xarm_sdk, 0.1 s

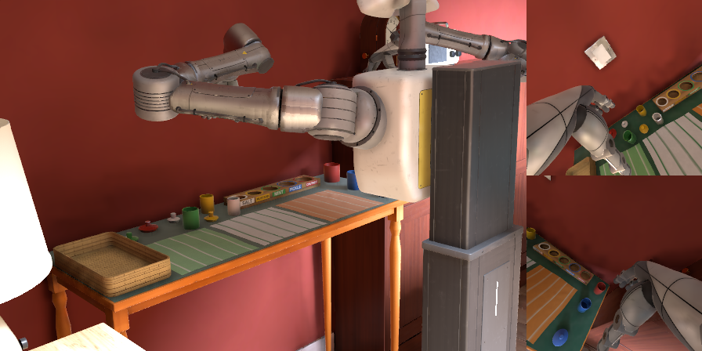R 477 -437 367, 0 0 -100, 100 0 0, 104, tips 9 -10 133, 25 112 135, 7 113 135, -11 113 131. L 579 138 336, 0 0 -100, -100 0 0, 104, tips 9 10 133, 25 -112 135, 6 -113 135, -11 -113 131. Base. Camera -802 1226 596, 73 -64 -24, -67 -74 -4
right.set_servo_cartesian([476.9, -437.5, 366.7, -179.9, 0.0, 90.0])
right.set_gripper_position(850)
right.move_thumb(8.8, -10.0, 133.1)
right.move_index(24.9, 112.2, 134.9)
right.move_middle(6.5, 112.7, 135.3)
right.move_ring(-11.4, 113.1, 131.3)
left.set_servo_cartesian([578.9, 138.0, 336.3, 179.9, 0.0, -90.0])
left.set_gripper_position(850)
left.move_thumb(8.8, 10.0, 133.1)
left.move_index(24.9, -112.4, 134.9)
left.move_middle(6.5, -112.6, 135.3)
left.move_ring(-11.3, -113.2, 131.3)
base.move(0.0, 0.0, 0.0)

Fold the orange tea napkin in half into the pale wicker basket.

right.set_servo_cartesian([476.5, -432.8, 357.7, -179.8, -0.1, 92.5])
right.move_thumb(8.8, -9.0, 133.1)
right.move_index(24.9, 111.2, 134.9)
right.move_middle(6.5, 111.2, 135.4)
right.move_ring(-11.4, 111.6, 131.3)
left.set_servo_cartesian([580.3, 127.1, 329.0, 179.8, 0.1, -92.5])
left.move_thumb(8.8, 8.9, 133.1)
left.move_index(24.9, -111.4, 134.9)
left.move_middle(6.5, -111.1, 135.3)
left.move_ring(-11.3, -111.7, 131.3)
base.move(0.1, -0.2, 0.0)
